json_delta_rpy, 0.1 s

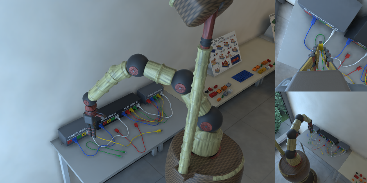R 597 353 113, 1 -1 -100, 61 -80 1, 14. Base. Camera -592 879 1423, 65 -46 -61, -57 -82 3

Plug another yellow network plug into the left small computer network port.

{"arm": {"position": {"x": 4.2, "y": 2.6, "z": -4.8}, "rotation": {"roll": 0.1, "pitch": 0.3, "yaw": -4.1}, "grip": 0.06}}
